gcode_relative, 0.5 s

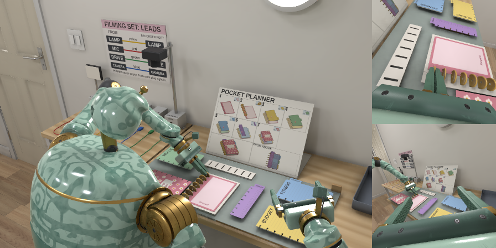R 413 -394 1083, 67 74 -7, 74 -66 12, 110. L 560 86 840, 16 -72 -67, -98 -21 0, 2. Base. Camera -329 -786 1739, 60 64 -48, 71 -71 -7

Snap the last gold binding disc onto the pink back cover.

T2 G91 G1 X0.5 Y-0.1 Z-3.9 A0.0 B0.0 C0.0 S16.4
